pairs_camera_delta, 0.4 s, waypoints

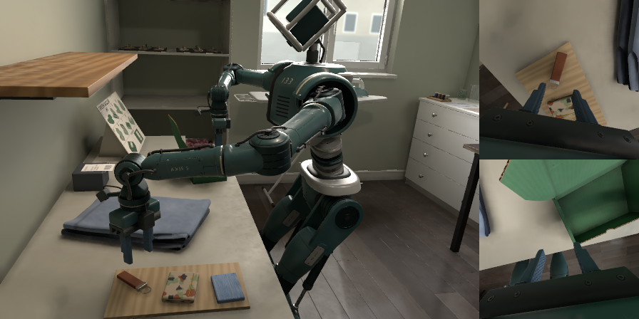R -85 -51 1457, -4 94 33, -13 -33 93, 55. L -238 218 865, -3 94 33, 55 -26 79, 51. Base. Camera 600, 4 -94 -33

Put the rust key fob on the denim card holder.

R: position x=+0 y=+0 z=+0 | L: position x=-15 y=+71 z=+24 rotation rx=-0.6 ry=+2.4 rz=+1.2 | base forward=+0 left=+0 turn_left=+0.0
